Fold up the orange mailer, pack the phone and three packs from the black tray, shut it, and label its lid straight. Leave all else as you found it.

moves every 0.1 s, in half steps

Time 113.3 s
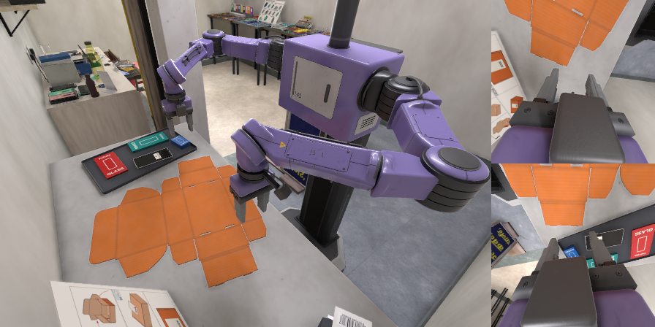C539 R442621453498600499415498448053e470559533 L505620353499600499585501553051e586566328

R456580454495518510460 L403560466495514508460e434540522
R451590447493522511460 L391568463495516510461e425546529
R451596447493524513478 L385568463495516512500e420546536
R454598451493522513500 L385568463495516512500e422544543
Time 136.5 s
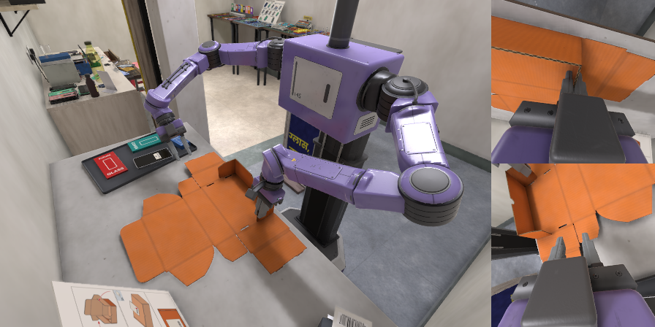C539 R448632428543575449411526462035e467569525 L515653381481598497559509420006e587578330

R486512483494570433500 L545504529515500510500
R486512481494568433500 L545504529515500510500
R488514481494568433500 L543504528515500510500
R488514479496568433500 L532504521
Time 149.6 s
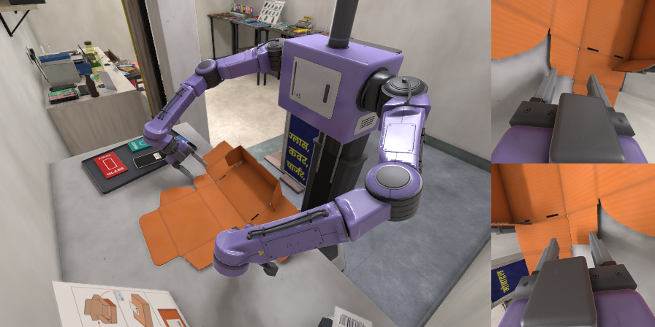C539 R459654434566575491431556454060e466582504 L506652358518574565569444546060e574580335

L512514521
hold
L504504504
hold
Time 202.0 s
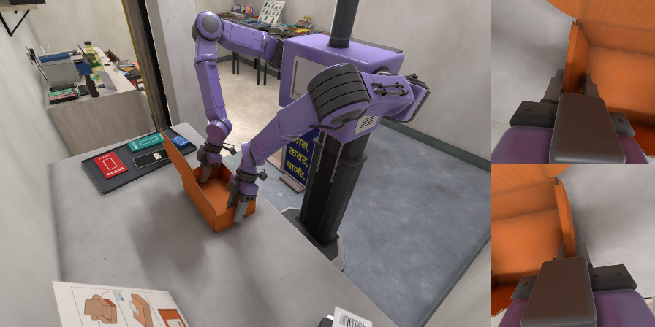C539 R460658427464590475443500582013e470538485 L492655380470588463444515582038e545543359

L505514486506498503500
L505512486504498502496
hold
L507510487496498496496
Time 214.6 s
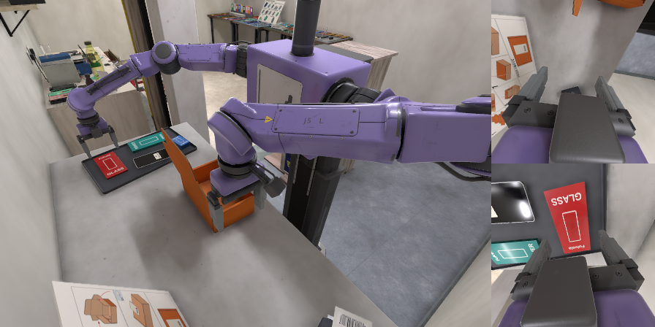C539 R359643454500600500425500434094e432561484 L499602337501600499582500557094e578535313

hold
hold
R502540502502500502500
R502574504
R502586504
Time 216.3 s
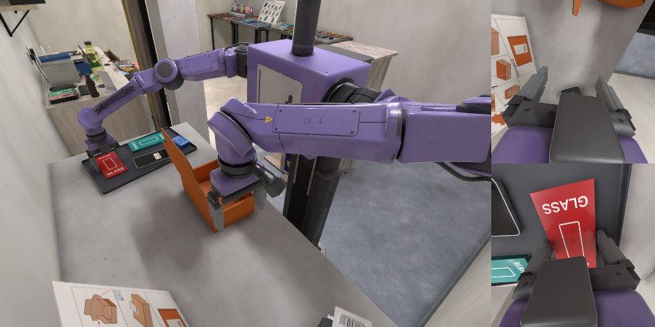C539 R359661454499600500426500433088e433573478 L499602337501600499582500557094e578535313

R500500500500500500497
hold
R500500500500500500497
hold
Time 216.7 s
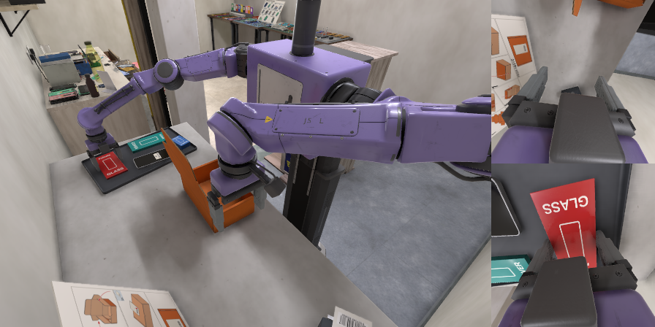C539 R359661454499600500426500433083e433574478 L499602337501600499582500557094e578535313

hold
hold
R500486500
R500466500
R502426500
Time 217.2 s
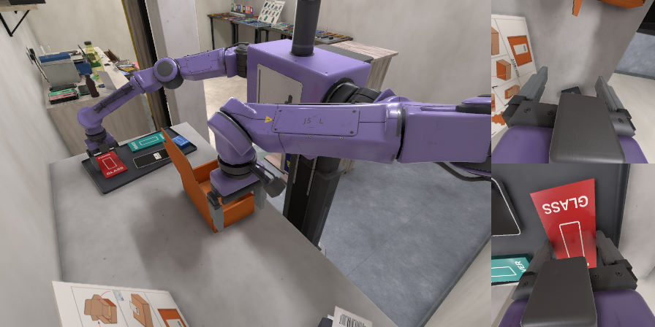C539 R359659454499600500426500433083e433572479 L499602337501600499582500557094e578535313

R510396501e493416554
R536386501500502500500
R570400505
R606430506500504500500
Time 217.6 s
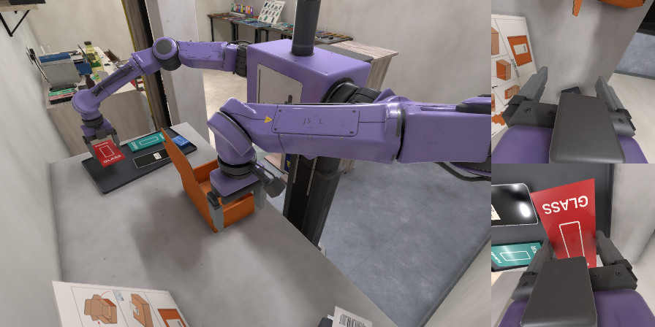C539 R362645454499600501425500434083e433556490 L499602337501600499582500557094e578534313

R630458507500506498500
R642476506498506498500
R644484506498506498500e541456592
R646486506500506498500e544470589
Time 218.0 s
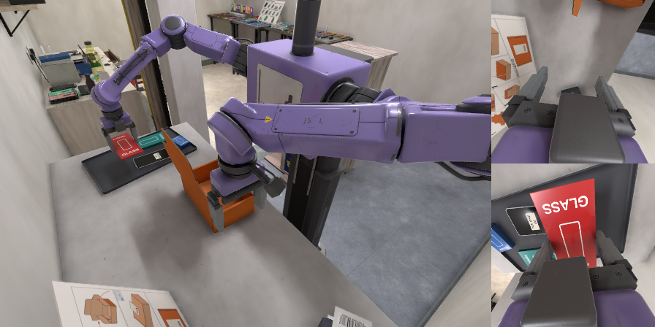C539 R385637455498600500423499436083e439543507 L499602337501600499582500557094e578534313

R646488506500506498500
R646486506500506498500
R644486506500506498500
R644486506500506498500e542498564
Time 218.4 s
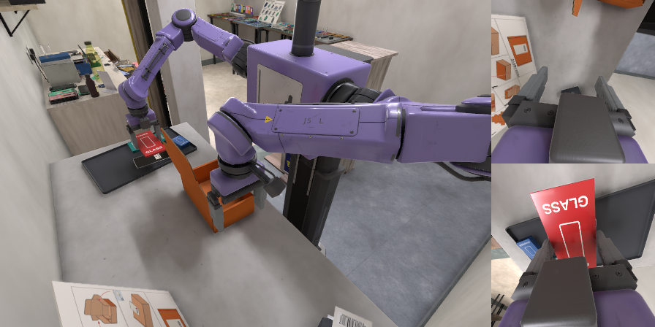C539 R405635456498600500421499439083e447540520 L499602337501600499582500557094e578535313

R644488504500506498500e539502556
R643488494500506498500e530498539
R639490479500506498500e515486510
R631492456e495466473
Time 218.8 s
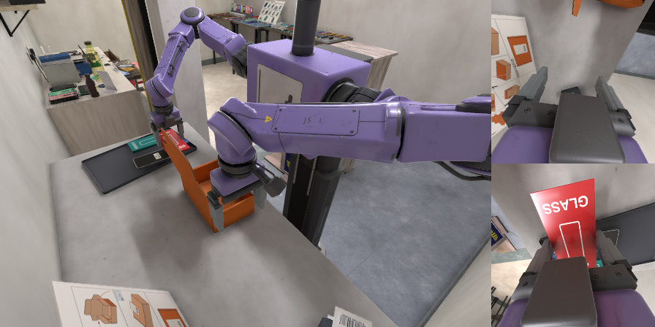C539 R429632456498600500419499441083e452539527 L499602338501600499582500557094e578535313

R623496436e475450429
R611500416502502498500e458442389
R598504401
R591506388
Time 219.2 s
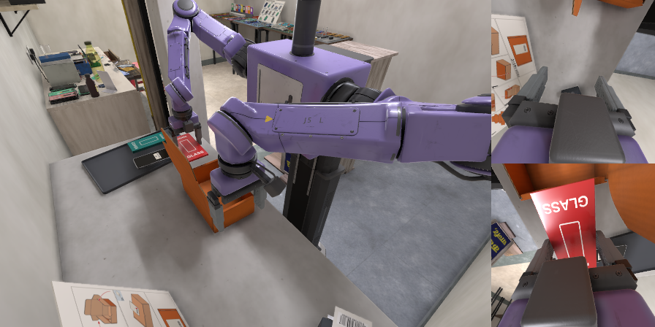C539 R448632445498600501418499443083e447530512 L500601338501600498582500557094e578534313

R590508382
R590508380e482478337
R588508380
R588508382
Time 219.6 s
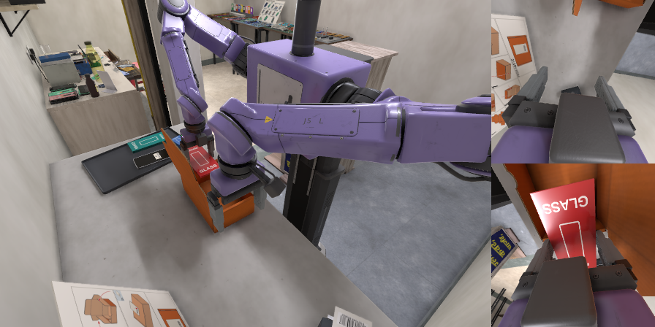C539 R463633424498600502418500443083e443525485 L500602337501600498582500557094e578534313

R584506384496500498500
R574506399e519508383
R560504419
R539504450
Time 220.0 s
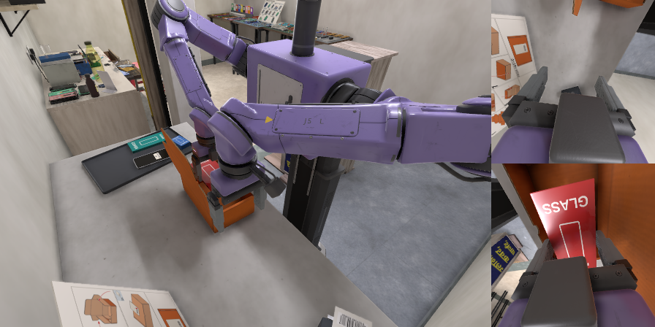C539 R474634409498600501418499443083e446525464 L500602337501600499582500557094e578535313

hold
hold
hold
hold
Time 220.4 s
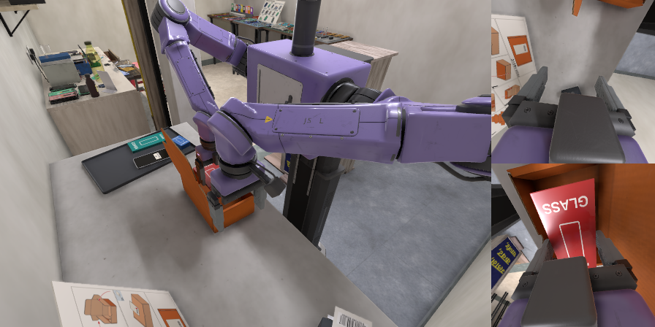C539 R478634404499600500418499443083e447525461 L499602337501600499582500557094e578535313

hold
R500542500
R500586500e490548455
R500622500e490572437
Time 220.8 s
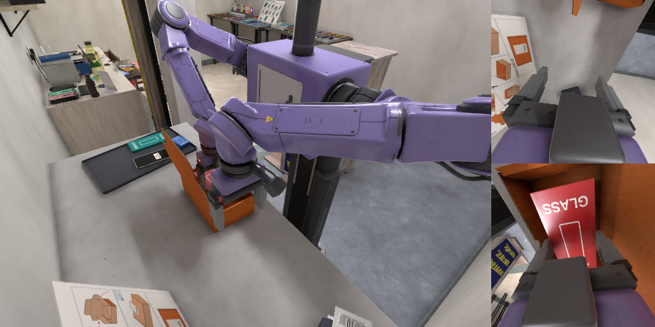C539 R478640404499600500418499443083e447528458 L500601338501600499582500557094e578535313

R500626500e492580437
R500602500
R502568502
R502542502
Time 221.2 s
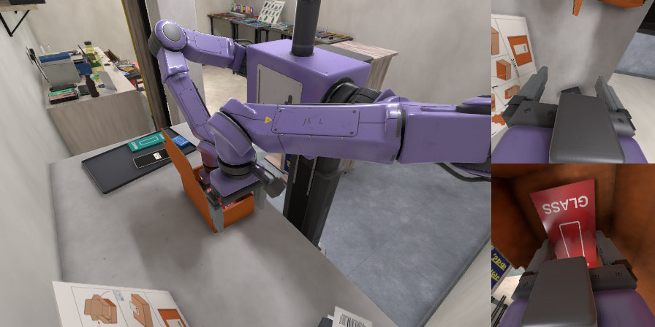C539 R477657404499600500418500443083e446539449 L499602337501600499582500557094e578534313

R502530502
R500520500
hold
hold
hold
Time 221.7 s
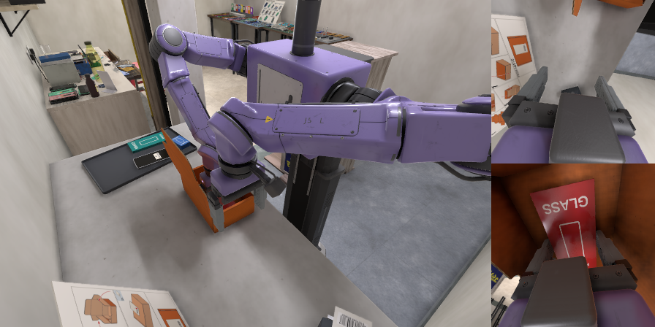C539 R478661404499600500418499443083e446542447 L500602337501600499582500557094e578534313

R500504500500500500511
hold
hold
hold
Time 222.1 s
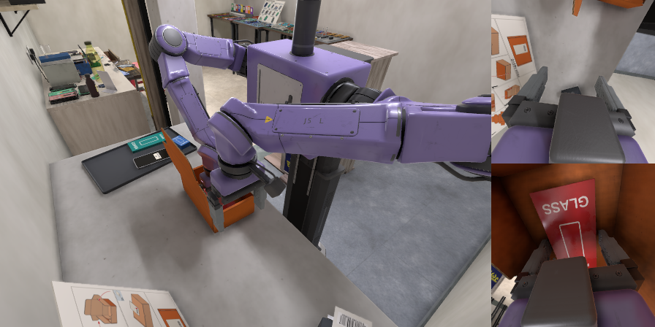C539 R478661404500600500418500443094e446542447 L500602337501600499582500557094e578535313

hold
hold
R500486500
R500460500
R500422500e501448536
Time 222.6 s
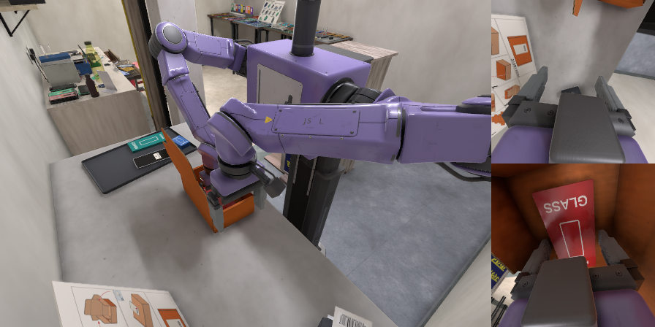C539 R478658404499600500418500443094e446540448 L499602337501600499582500557094e578535313

R500388500e501432554
R495372508e501424574
R486368521e501424591
R467392547
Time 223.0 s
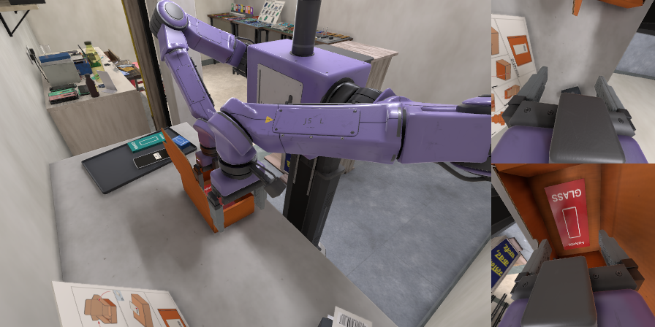C539 R476638406499600500418499443094e446529459 L500602337501600499582500557094e578535313

R444430579
R427468605e482486643
R418490619e483506653
R416498622e493518660
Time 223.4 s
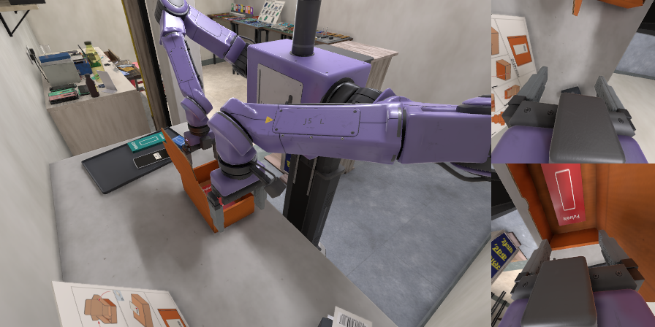C539 R465631422499600499418499443094e444524481 L499602337501600499582500557094e578535313

R416500622e504528665
R418500623e518538667
R418500623502502500500e534548668
R416502622502508500500e548560663
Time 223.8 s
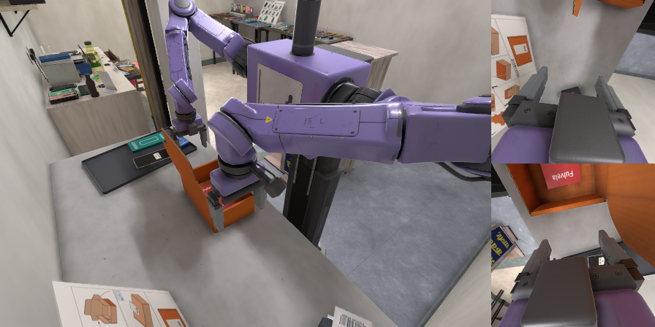C539 R451631442499600499417499444094e446529509 L500602337501600499582500557094e578534313

R414506622502518500500e560570650
R412510618502534500500e564574629
R415518612502548498500e559514576
R415522606502562498500e545440510
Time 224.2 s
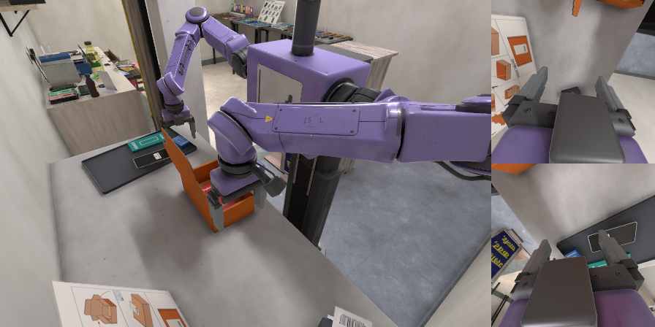C539 R437633461500600499408500460094e456540532 L499601338501600499582500557094e578535313

R416522600504572500500e530398465
R417518592504578502500e517400445
R417518586502578502500e504420438
R419518585500578502500e494438433
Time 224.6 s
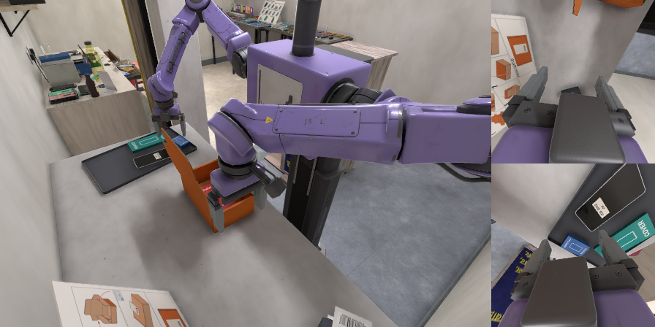C539 R423637476500600500400500503094e460525525 L500602337501600499582500557094e578535313

R422520583500578502500e486456436
R422520581500578502500e482482456
R422520579502578502500e480504478
R424520579502578502500
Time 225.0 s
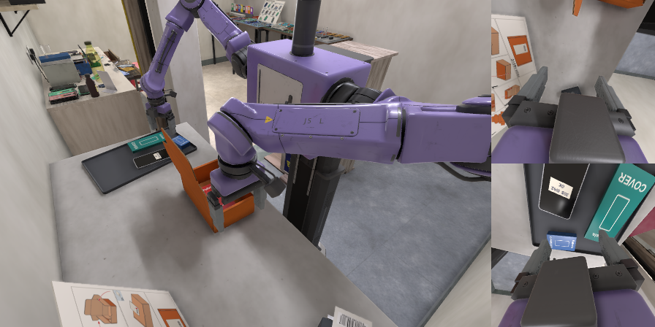C539 R412640488500600500409500541094e457520518 L499602337501600499582500557094e578535313

R424520581500578502500
R432520576500572500500
R444516563500560500500
R462510543500542500500
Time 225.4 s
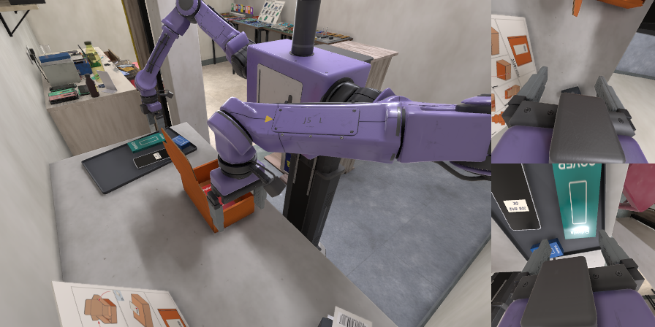C539 R400643501500600500436500577094e454525518 L499601338501600499582500557094e578535313

R480504522
hold
R498500502
hold
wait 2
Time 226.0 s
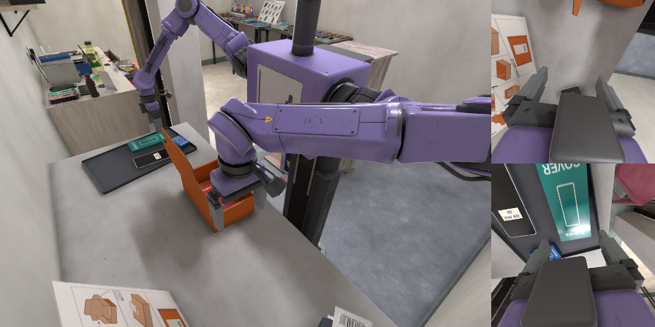C539 R398643503500600500441500581094e453526518 L499602337501600499582500557094e578535313

hold
R504536500
R508570503e472544499
R508584503e470552501
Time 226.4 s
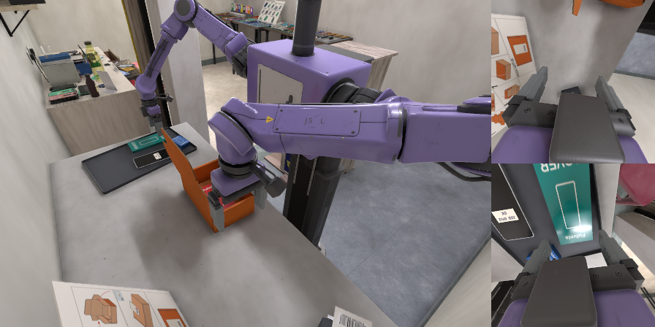C539 R399650503500600500441500581094e451529518 L500602337501600499582500557094e578535313

R504572502
R500554502
R502544500
R502528500
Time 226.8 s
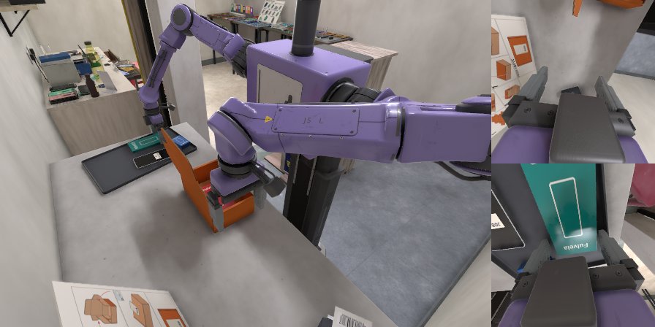C539 R399659503500600500441500581094e447536518 L499602337501600499582500557094e578535313

hold
hold
R500502500
hold
hold
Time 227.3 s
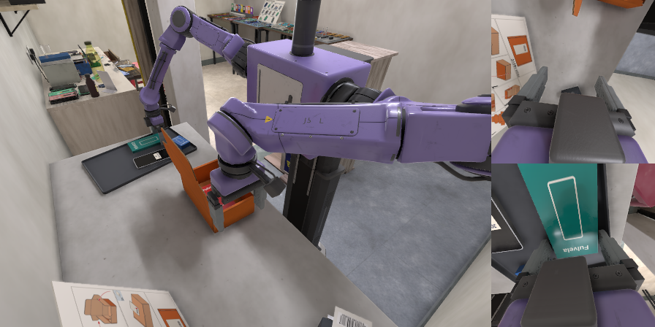C539 R399661503500600500441500581094e446538517 L499602337501600499582500557094e578535313

R500500500500500500497
hold
R500500500500500500497
hold
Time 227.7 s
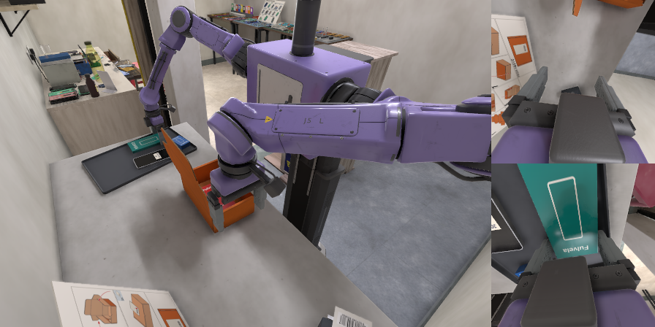C539 R399661503500600500441500581088e446538518 L499602337501600499582500557094e578535313

R500498500500500500497
hold
R500500500500500500497
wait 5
R500486500
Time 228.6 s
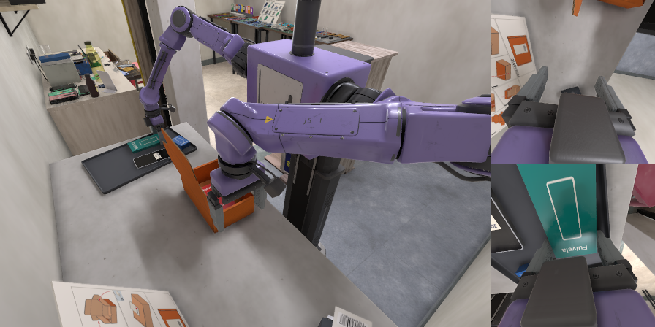C539 R399661503500600500441500581084e446538518 L500602337501600499582500557094e578535313

R500466500
R500428498
R505398494500496500500
R522388476500478500500e552424507
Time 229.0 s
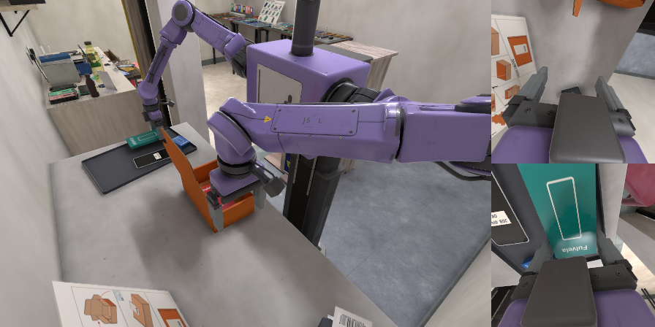C539 R399652503500600500441500581084e450531518 L499602338501600499582500557094e578535313

R540400458500460500500e554426503
R556430441500442500500e542434486
R565456432502432500500
R569476426502428500500
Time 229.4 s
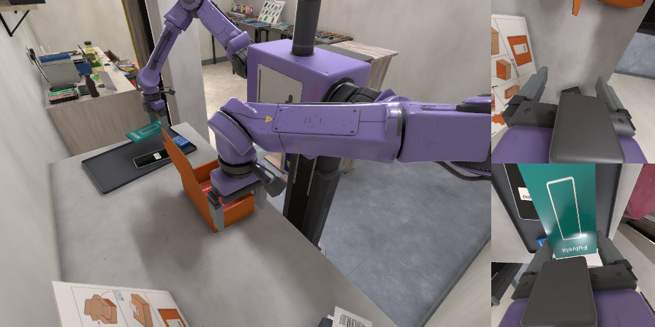C539 R407638495499600500421499561084e457519516 L500601338501600499582500557094e578534313

R570482424500426498500
R570486424500426498500
R570484424500426498500
R572486425500426500500e513486495
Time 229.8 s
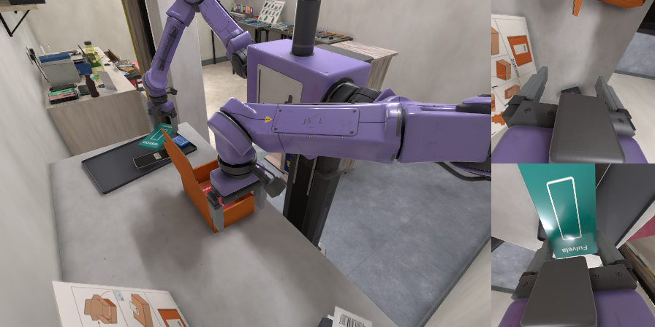C539 R418636482500600501403500523084e460515513 L499602337501600499582500557094e578534313

R570486424498426500500
R572486423498426500500
R574486421498428500500
R579486413500430500500
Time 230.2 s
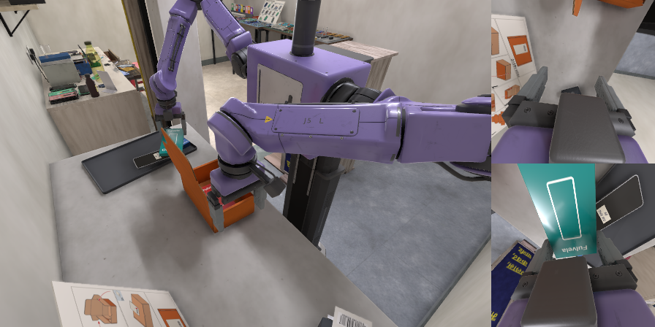C539 R430633470499600500402499481084e461513512 L499602337501600499582500557094e578535313

R583488406500434498500e486492460
R586492396500444498500e479492444
R587496392500456498500e477492427
R583500389498472500500e479490406
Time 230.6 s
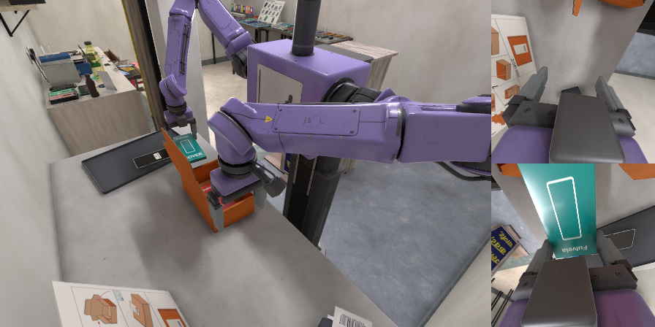C539 R443632453499600501414500449084e458511502 L499602337501600498582500557094e578534313

R583502389498484500500
R583504388
R583506386
R582508383
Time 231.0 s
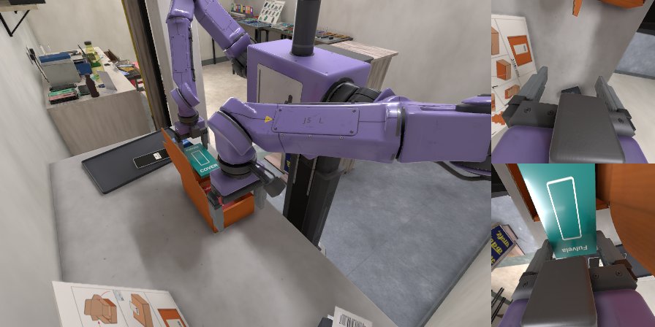C539 R455632437499600501418500443084e457508482 L499602337501600498582500557094e578534313

R579508387e513508385
R570506402
R556504423
R535502453
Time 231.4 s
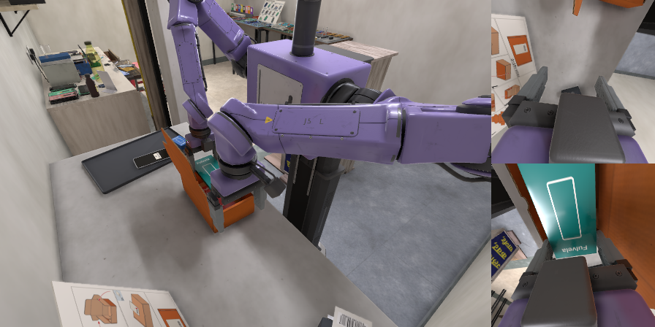C539 R468634419499600501418500443084e460509465 L500602337501600499582500557094e578535313

hold
hold
R500500498
hold
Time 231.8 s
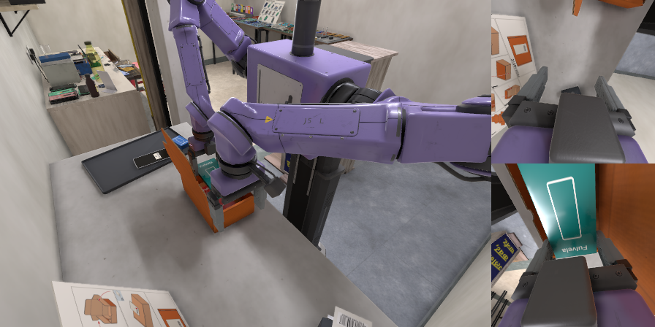C539 R470634416499600501418500443084e460510462 L499602337501600499582500557094e578535313

hold
R500538498
R500578498
R500610500
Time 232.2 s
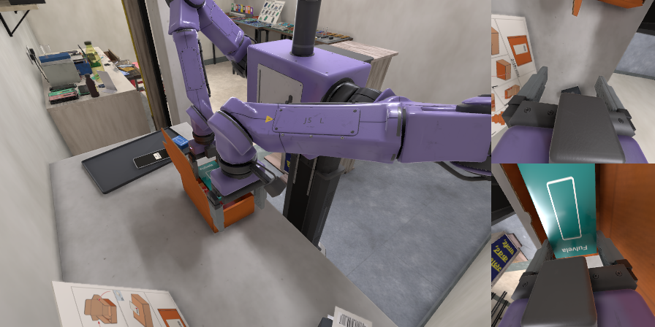C539 R470637416499600500418500443084e460512457 L500601338501600499582500557094e578535313

R500616498
R500592498498498500500e508556418
R502564500e507542444
R500540502e507528465
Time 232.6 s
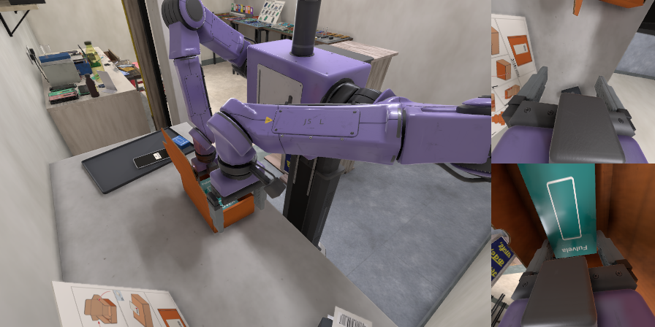C539 R470655415500600500418500443084e461521443 L499602337501600499582500557094e578534313

R500530502e509520471
R500520500e506514480
Re503508490
Re502502496
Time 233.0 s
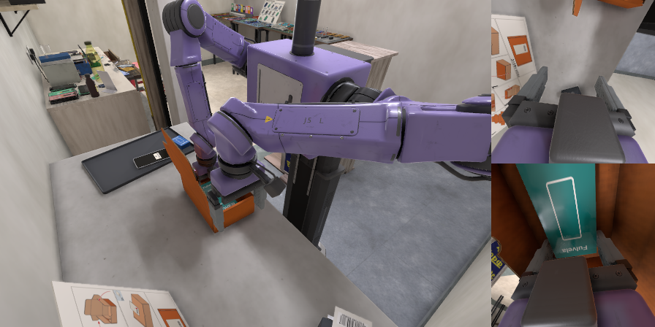C539 R470659415500600500418500443084e462524439 L500602337501600499582500557094e578534313

Re504502496
hold
hold
hold
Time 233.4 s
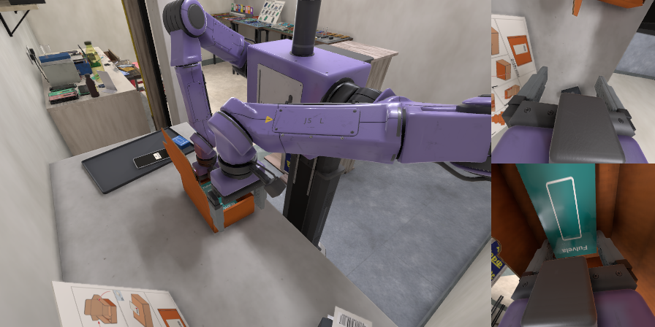C539 R470659415500600500418499443084e463524439 L500602337501600499582500557094e578535313

R500502500502500500511
hold
hold
hold
hold
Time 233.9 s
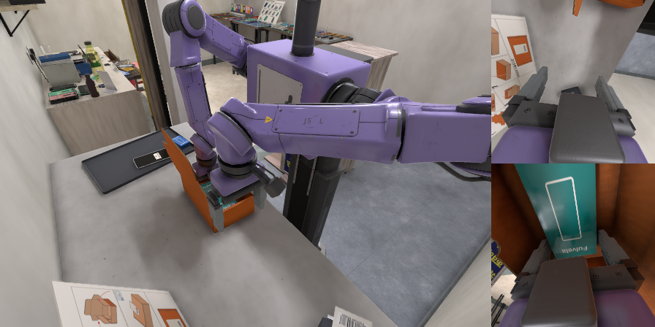C539 R470659415499600501418500443094e462524439 L499602337501600499582500557094e578535313

hold
R500486500
R500460500
R500426500
R500394502
